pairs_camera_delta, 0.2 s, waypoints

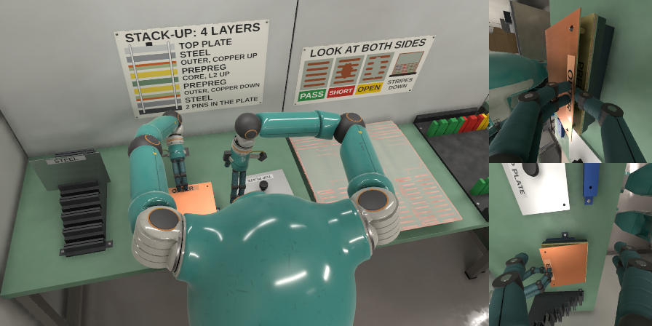R -40 57 1187, -21 67 71, 21 74 -64, 126, tips 0 -75 146, 12 74 147, -12 74 147. L -214 82 1301, 18 98 -8, -14 10 98, 0, tips 0 9 146, 12 -7 145, -12 -7 146. Base. Camera 1115, 3 -66 -75

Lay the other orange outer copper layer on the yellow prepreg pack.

R: position x=+0 y=+0 z=+0 index index_x=+0 index_y=+0 index_z=+0 middle middle_x=+0 middle_y=+0 middle_z=+0 | L: position x=+0 y=-2 z=-1 rotation rx=+0.3 ry=+0.0 rz=+0.0 thumb thumb_x=+0 thumb_y=+2 thumb_z=+0 index index_x=+0 index_y=-1 index_z=+0 middle middle_x=+0 middle_y=-1 middle_z=+0 | base forward=+0 left=+0 turn_left=+0.0
